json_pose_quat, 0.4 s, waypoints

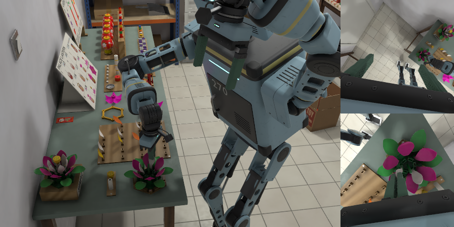R 403 -78 104, 0 -1 -100, 81 59 -1, 4. L 445 318 688, 21 0 -98, 0 -100 0, 110. Base. Camera 898 867 1084, -42 -69 -59, -85 52 0
{"right": {"position": [0.403, -0.078, 0.104], "rotation": [0.001, 0.455, 0.890, -0.004], "gripper": 0.004}, "left": {"position": [0.445, 0.318, 0.688], "rotation": [0.000, 0.995, -0.001, 0.105], "gripper": 0.110}, "base": [0.000, 0.000, 0.000]}

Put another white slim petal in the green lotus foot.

{"right": {"position": [0.403, -0.078, 0.099], "rotation": [0.002, 0.451, 0.892, -0.009], "gripper": 0.000}}
